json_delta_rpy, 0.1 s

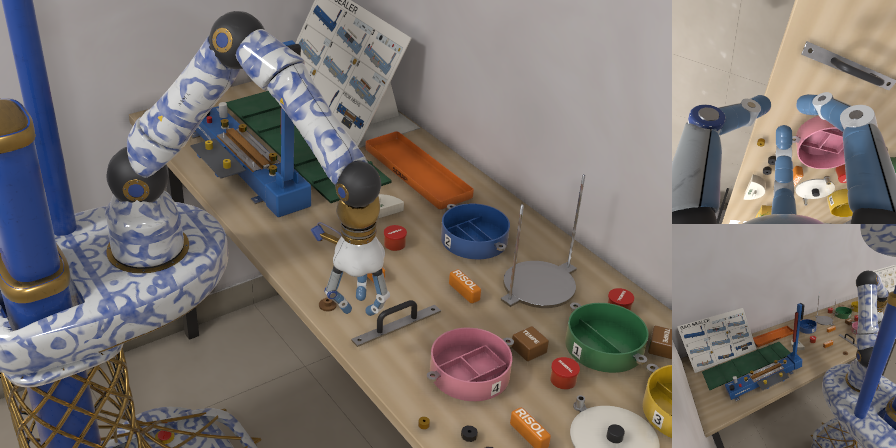R 309 -381 148, 2 0 -100, 99 -16 2, 30, tips 0 -23 147, 20 11 146, -20 11 147. Base. Camera -398 -1483 1245, 42 70 -58, 86 -51 0

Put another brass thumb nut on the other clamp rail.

{"arm": {"position": {"x": 0.2, "y": -21.5, "z": 0.0}, "rotation": {"roll": 0.1, "pitch": 0.2, "yaw": 8.5}}}
